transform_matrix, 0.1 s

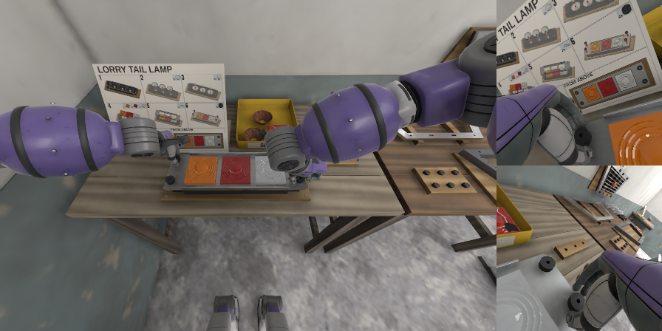R 390 -159 60, 0 0 -100, 40 -92 0, 32, tips 15 24 124, 24 70 125, 7 71 125, -10 40 66. L 468 239 60, 0 -1 -100, -94 -33 1, 33, tips 15 -23 124, 24 -71 125, 6 -71 125, -10 -40 66. Base. Head 0 54. Camera 110 0 515, 58 0 -81, 0 -100 0
right matrix: 0.918 0.396 0.003 0.390 0.396 -0.918 0.002 -0.159 0.003 -0.001 -1.000 0.060; gripper: 0.032; thumb: 0.015 0.024 0.124; index: 0.024 0.070 0.125; middle: 0.007 0.071 0.125; ring: -0.010 0.040 0.066
left matrix: 0.332 -0.943 -0.002 0.468 -0.943 -0.332 -0.013 0.239 0.011 0.006 -1.000 0.060; gripper: 0.033; thumb: 0.015 -0.023 0.124; index: 0.024 -0.071 0.125; middle: 0.006 -0.071 0.125; ring: -0.010 -0.040 0.066
base: 0.000 0.000 0.000
head: -0.001 0.948

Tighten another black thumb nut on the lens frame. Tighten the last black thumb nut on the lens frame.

right matrix: 0.619 0.785 0.001 0.391 0.785 -0.619 0.003 -0.159 0.003 -0.001 -1.000 0.060; index: 0.023 0.070 0.125
left matrix: 0.736 -0.677 -0.003 0.468 -0.677 -0.736 -0.004 0.239 0.000 0.005 -1.000 0.059; gripper: 0.032; ring: -0.010 -0.040 0.065
head: -0.001 0.946
